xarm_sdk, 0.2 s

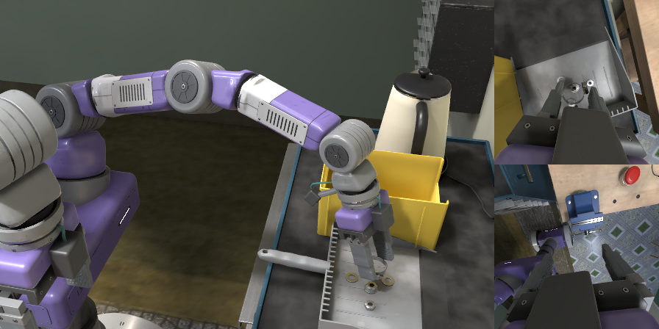R 324 -400 298, 0 0 -100, 0 -100 0, 94. L 681 -31 74, 32 -18 -93, -48 -88 0, 49. Camera 613 -734 779, -18 79 -59, 98 21 -1
right.set_servo_cartesian([324.5, -400.3, 298.0, -180.0, 0.0, 0.0])
right.set_gripper_position(850)
left.set_servo_cartesian([680.8, -31.0, 74.0, 179.7, -21.8, -28.4])
left.set_gripper_position(447)

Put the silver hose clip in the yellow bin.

right.set_servo_cartesian([324.4, -400.3, 298.0, -180.0, 0.0, 0.0])
left.set_servo_cartesian([679.8, -22.0, 89.0, 179.8, -21.8, -28.4])
left.set_gripper_position(421)
